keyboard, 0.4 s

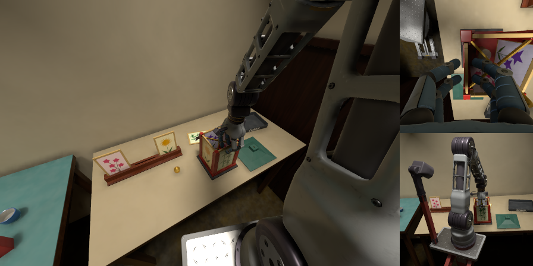R 126 444 385, -2 100 1, -49 -2 87, 20, tips 18 -18 147, 18 18 147, -18 18 147, -18 -18 147. Base. Head -9 43. Camera 1402, 0 69 73, 100 0 0

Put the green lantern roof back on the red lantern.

> r22
